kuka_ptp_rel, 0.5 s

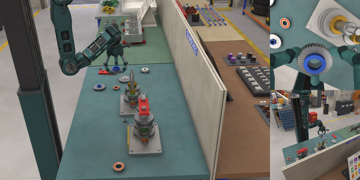R joints -13 -8 133 39 -105 128, 304 123 210, 0 0 -100, -12 -99 0, 62, tips 0 -39 152, 34 19 152, -35 20 152. Torso joints 828. Base. Camera 201 -1336 914, 12 86 -50, 99 -16 -4

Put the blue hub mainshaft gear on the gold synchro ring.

PTP_REL {A1 5.37, A2 9.91, A3 -0.47, A4 -10.90, A5 1.63, A6 20.77}
GRIP(47.3)
